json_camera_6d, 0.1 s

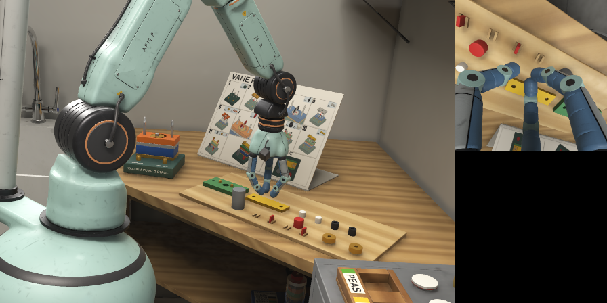R 90 89 1277, -6 95 31, -75 -25 61, 12, tips 0 -24 147, 8 4 147, -8 4 147. Base. Camera 558, 7 -95 -31
{"arm": {"position": [0.090, 0.089, 1.277], "rotation": [-0.655, 0.196, -0.730, -0.753, -0.251, 0.608], "gripper": 0.012, "thumb": [0.000, -0.024, 0.147], "index": [0.008, 0.004, 0.147], "middle": [-0.008, 0.004, 0.147]}, "base": [0.000, 0.000, 0.000]}

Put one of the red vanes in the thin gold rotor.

{"arm": {"position": [0.103, 0.115, 1.268], "rotation": [-0.621, 0.208, -0.755, -0.781, -0.234, 0.578], "gripper": 0.011, "thumb": [0.000, -0.025, 0.147], "index": [0.008, 0.004, 0.147], "middle": [-0.008, 0.004, 0.147]}, "base": [0.000, 0.000, 0.000]}
